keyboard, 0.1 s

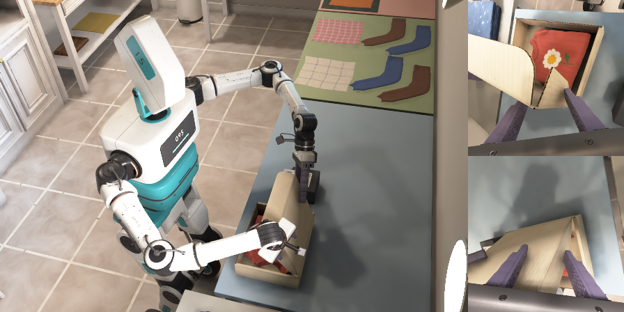R 78 1264 889, 20 86 46, -61 48 -63, 70. L 144 1263 1098, -11 86 -49, -12 48 87, 71. Base. Camera 1452, -5 69 72, 100 7 0

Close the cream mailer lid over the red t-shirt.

R> a4 f2 w1 l1 x1 L> a3 f2 w1 k1 e1 l1 x1
